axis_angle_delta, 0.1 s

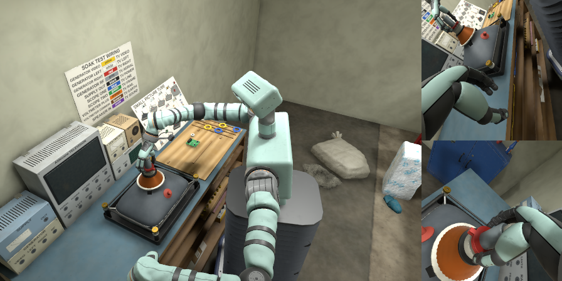R 530 69 1027, -1 -2 -100, 45 89 -2, 48, tips 13 9 105, 20 69 105, 6 69 106. L 378 465 953, -1 0 -100, -37 93 0, 36, tips 13 -15 104, 20 -63 106, 6 -64 105. Base. Camera 133 874 1868, 12 -77 -63, -99 -16 0

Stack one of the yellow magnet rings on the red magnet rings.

right position: 0.0 0.0 0.1; gripper: 5.1; thumb: 0.0 -0.2 0.0; index: 0.0 0.0 0.0; middle: 0.0 0.2 0.0
left thumb: 0.0 0.0 0.0; index: 0.0 0.0 0.0; middle: 0.0 0.0 0.0
